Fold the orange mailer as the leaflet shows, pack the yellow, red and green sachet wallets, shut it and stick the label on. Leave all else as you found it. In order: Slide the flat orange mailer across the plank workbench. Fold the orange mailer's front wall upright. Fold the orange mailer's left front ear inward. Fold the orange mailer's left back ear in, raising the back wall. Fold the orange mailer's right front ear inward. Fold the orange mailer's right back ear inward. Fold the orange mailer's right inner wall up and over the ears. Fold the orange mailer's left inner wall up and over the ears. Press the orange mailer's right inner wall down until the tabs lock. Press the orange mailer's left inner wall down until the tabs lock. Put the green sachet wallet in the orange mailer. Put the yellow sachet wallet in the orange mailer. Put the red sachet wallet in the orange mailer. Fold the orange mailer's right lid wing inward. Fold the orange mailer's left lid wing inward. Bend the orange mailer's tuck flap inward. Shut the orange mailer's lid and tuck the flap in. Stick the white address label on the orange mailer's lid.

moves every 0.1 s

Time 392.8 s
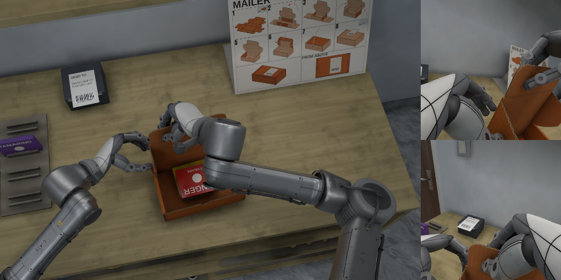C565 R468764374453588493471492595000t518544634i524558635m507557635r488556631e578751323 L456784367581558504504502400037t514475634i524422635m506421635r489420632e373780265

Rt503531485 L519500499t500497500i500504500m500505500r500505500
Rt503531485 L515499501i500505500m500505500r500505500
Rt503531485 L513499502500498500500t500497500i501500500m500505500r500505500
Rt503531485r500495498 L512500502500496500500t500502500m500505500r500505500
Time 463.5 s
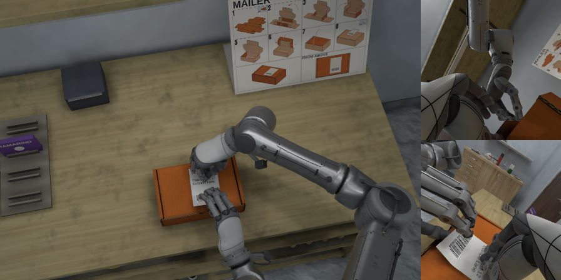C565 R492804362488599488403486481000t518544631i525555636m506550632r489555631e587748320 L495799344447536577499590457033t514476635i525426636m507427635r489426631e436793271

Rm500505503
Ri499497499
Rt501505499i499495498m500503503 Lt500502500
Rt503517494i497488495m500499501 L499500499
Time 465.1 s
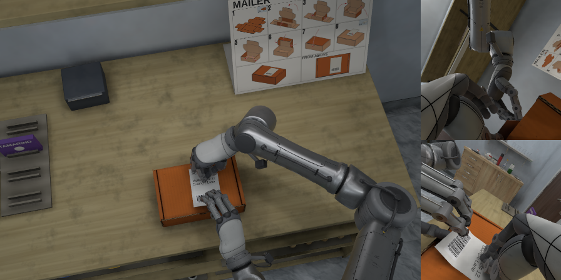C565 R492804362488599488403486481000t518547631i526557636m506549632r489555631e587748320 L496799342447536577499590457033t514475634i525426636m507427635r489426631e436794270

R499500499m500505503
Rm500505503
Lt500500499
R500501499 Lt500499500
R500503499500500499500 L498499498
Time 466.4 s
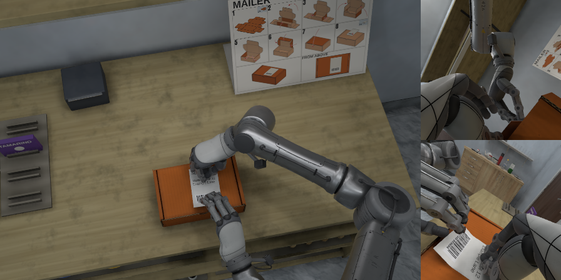C565 R491804362488599488403486481000t518545630i526557636m506549632r489555631e587748320 L496799340447536577499590457030t515473634i525426636m507427635r489426631e436794270

Ri499496499 L505496485
L499493483
L483486481
Rm500506504 L467481481e468515479
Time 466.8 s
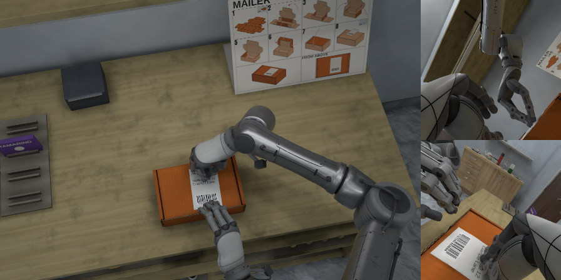C565 R491804362488599488403486481000t518544631i525554636m506549632r489555631e587748320 L493794333447536577499590457030t515473634i525426636m507427635r489426631e433796268

L456479486500500500500e462522463
L449478492e461519461
Ri499498499 L446479498
L446481502
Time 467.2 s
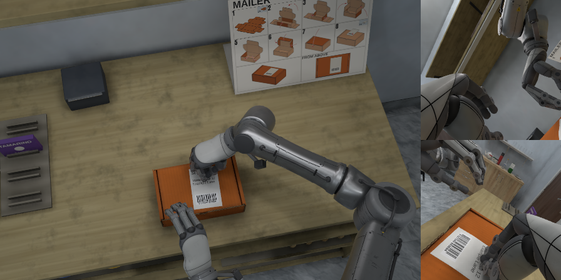C565 R491804362489599488403486481000t518544631i525554636m505549632r489555631e587748320 L473786330448537577500590456030t515473634i525426636m507427635r489426631e416803254

L446481504e457499485
L446481504e459498481
L446481503e456493487
L455483503
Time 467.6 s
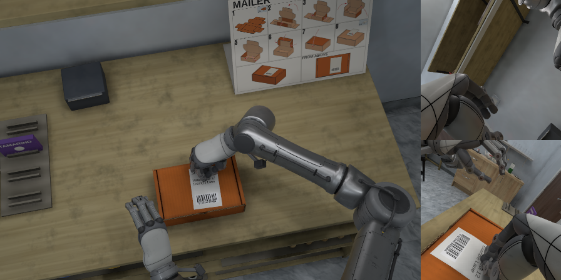C565 R491804362489599488403486481000t518544631i525555636m505549632r489555631e587748320 L450778332447537577499590457030t515473634i525426636m507427635r489426631e397801248

L475490501
hold
hold
L500500500
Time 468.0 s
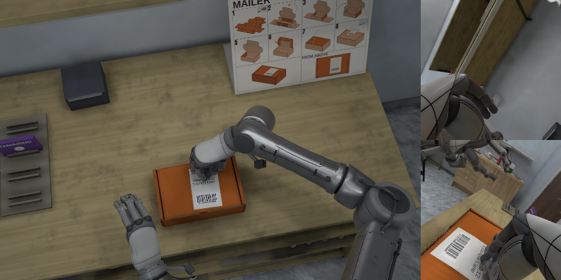C565 R491804362489599488403486481000t518544631i525555636m505549632r489555631e587748320 L447777332447536577499590457030t515473634i525426636m507427635r489426631e392799247

R501501498
R501494498
R501489493499501500500
R502488482
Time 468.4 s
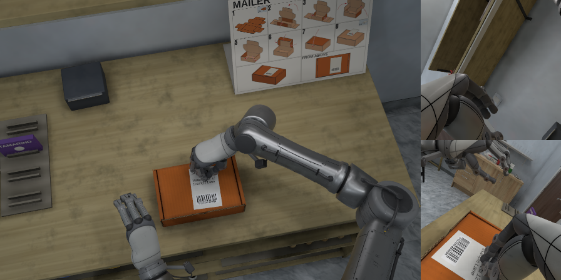C565 R492802361489599487403487482000t518543631i525554635m505554635r489555631e588747320 L446777333447536577499590457030t515473634i525426636m507427635r489426631e392799247

R505492473t502508497i499493497m500498498
R505496469t504520491i497487494m500494496
R504500473t503517493i497489495m500495497
R503506482t501506498i498494498m500499500
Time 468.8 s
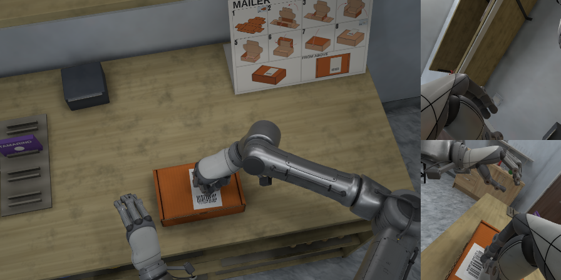C565 R494801349489599487403487482000t518547630i524554635m506551633r489555631e595746315 L447777332447536577499590457030t515473634i525426636m507427635r489426631e392799247

R501510491t499496501i500498500m500502502
R500512496t498486502i501501501m501503502
R499510498t498490501
Rt499493501
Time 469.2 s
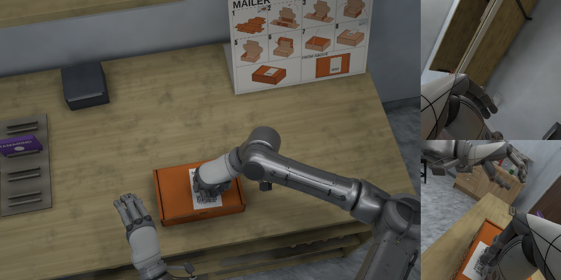C565 R494804348488599487403486482001t516536632i525554636m506552633r489555631e596749314 L446777332447536577499590457030t515473634i525426636m507427635r489426631e392799247

Rt499497501i500501500
R501504498
R501502498t500498502
R501497498t500499502
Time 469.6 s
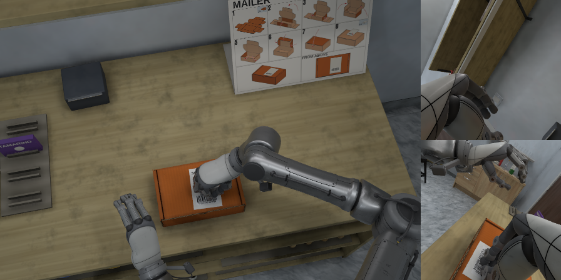C565 R494804348488599488403486482000t516536632i524551635m506553634r489555631e596749314 L446777332447536577499590457030t515473634i525426636m507427635r489426631e392799247

R500491498e500493503
R499486499t500501501
R499486499t501503500i501504501
Rt501504500
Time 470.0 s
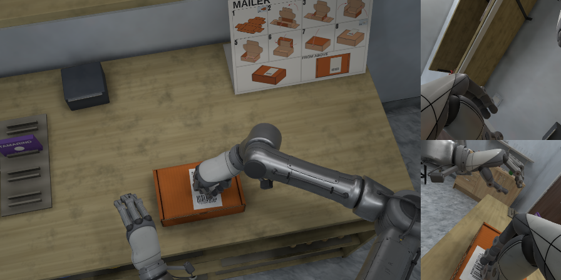C565 R494800348489599487403486482000t516537634i524551634m506554635r489555631e597746315 L447777332447536577499590457030t515473634i525426636m507427635r489426631e392799247

Rt501504500
Rt501504501
Rt501504501
Rt500501500i500505500m500506500r500506500
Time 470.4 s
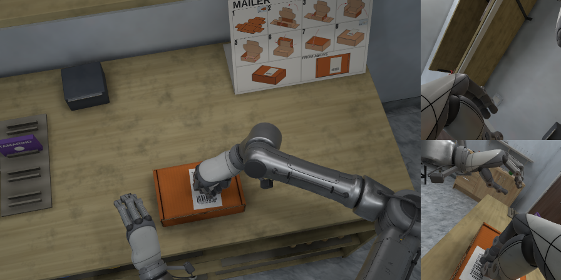C565 R494800348489598487403486482000t517540635i524551635m506554635r489555631e597745315 L447777332447536577499590457030t515473634i525426636m507427635r489426631e392799247

R499499497501500498500t500497499i501512501m500510500r500509500
R498500496501500497500t499493499i501515501m500512500r500511500
R498500496501500496500t498490500i501516500m500512500r500509500
R498500496501500496500t498490500i500512500m500510500r500510500
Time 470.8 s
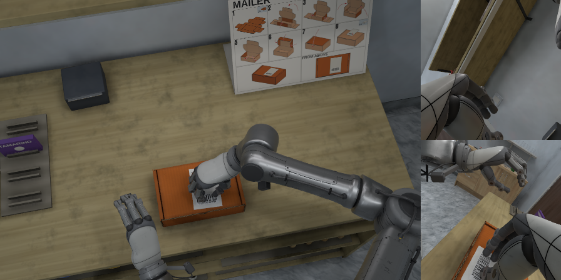C565 R494800347492599488402490482017t516534634i525567636m507567635r489567631e596745316 L447777332447536577499590457030t515473634i525426636m507427635r489426631e392799247

R498500497501500496500t499494500
R498501496501500497500
R498501496501500497500
R498502496500500497500r500501500
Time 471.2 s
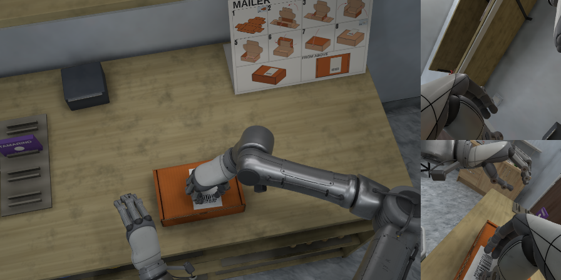C565 R494801346498599489402496482029t515528634i525574636m507574635r489574631e595744317 L447777332447536577499590457030t515473634i525426636m507427635r489426631e392799247

R499505498
R499508499
R499510499
R499508498
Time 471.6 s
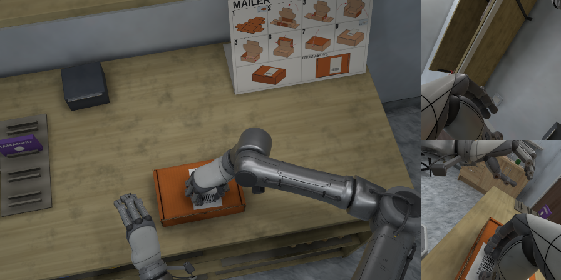C565 R493804346499599489402496482030t515528634i525574636m507573635r489574631e594746317 L447777332447536577499590457030t515473634i525426636m507427635r489426631e392799247

R500504498
hold
hold
R500501499
R500493500
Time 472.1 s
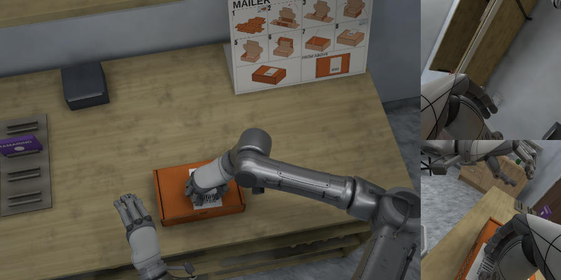C565 R493804346499599489402497482030t515528634i525574636m507574635r489574631e594746317 L446777332447536577499590457030t515473634i525426636m507427635r489426631e392799247

R499487505
R496488515
R494494523
R494497528
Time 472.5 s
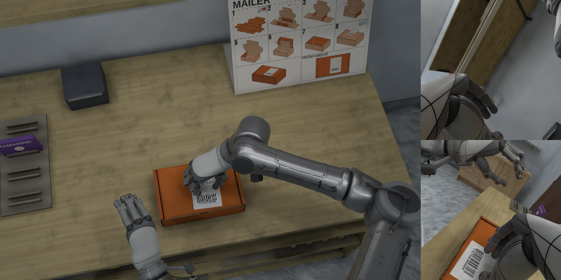C565 R492801353499599489402496482030t515528634i525574636m507574635r489574631e591744319 L447777332447536577499590457030t515473634i525426636m507427635r489426631e392799247

R494499525
R496504517
R498509508
R500511503
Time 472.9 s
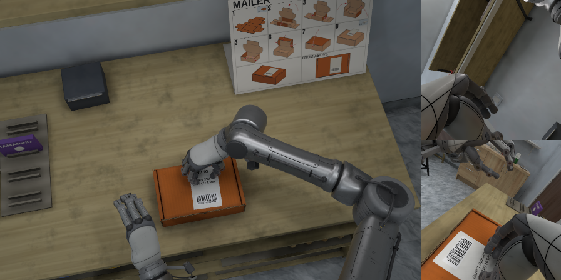C565 R491803360499599488402496482030t515528634i525574636m507574635r489574631e586745322 L446777332447536577499590457030t515473634i525426636m507427635r489426631e392799247

R500509500
hold
R499506498
hold
